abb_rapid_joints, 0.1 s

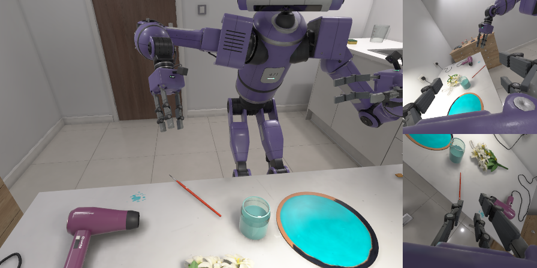R joints -46 69 75 136 -92 51 -12, 406 -435 217, 61 10 -79, 45 -86 25, 34. L joints 46 43 16 125 -67 74 -49, 475 73 309, 7 -99 -15, -97 -4 -23, 128. Torso joints 356. Camera 1045 -401 558, -85 7 -52, 9 100 -2
T_ROB_R: MoveAbsJ [-45.6,68.7,74.8,136.1,-92.0,50.9,-12.2], vmax, fine, tool0;
T_ROB_R: g_MoveTo 34.2;
T_ROB_L: MoveAbsJ [45.6,42.5,15.8,125.0,-67.4,74.5,-49.2], vmax, fine, tool0;
T_ROB_L: g_MoveTo 128.0;
Set_torso [355.7];

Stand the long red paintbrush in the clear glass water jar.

T_ROB_R: MoveAbsJ [-45.9,81.5,71.3,132.4,-95.4,53.8,-5.2], vmax, fine, tool0;
T_ROB_L: MoveAbsJ [45.6,42.5,15.8,124.9,-67.3,74.5,-49.4], vmax, fine, tool0;
